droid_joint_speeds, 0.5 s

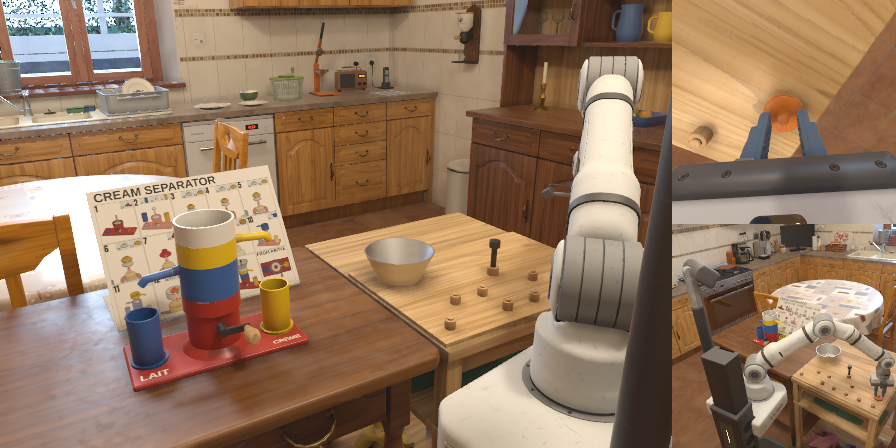R joints 60 52 79 0 50 -84, 378 -559 42, 0 1 -100, 40 -92 -1, 28. Torso joints 486. Base. Camera -256 676 582, 75 -57 -33, -61 -79 -3

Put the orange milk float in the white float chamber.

[0.00, 0.02, 0.00, 0.00, -0.01, 0.00, 0.80, 0.000, 0.000, 0.000, 0.000]
